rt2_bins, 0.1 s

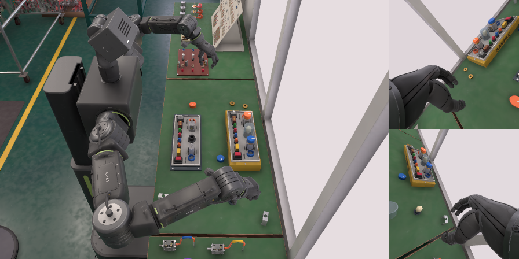R 488 -345 202, -1 0 -100, 81 59 -1, 49, tips 12 8 104, 20 70 106, 5 70 105, -8 34 55, -18 33 50. L 393 358 191, 0 0 -100, -97 26 0, 36, tips 13 -15 105, 20 -64 106, 6 -64 105, -9 -34 55, -18 -33 50. Base. Camera 336 -880 1090, 0 68 -74, 100 1 1

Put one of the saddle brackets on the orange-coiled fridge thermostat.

0 142 131 118 128 127 145 98 128 128 128 128 128 128 128 128 128 128 128 128 128 128 128 128 128 128 128 128 128 139 128 128 128 128 128 128 128 128 128 128 128 128 128 128 128 128 128 128
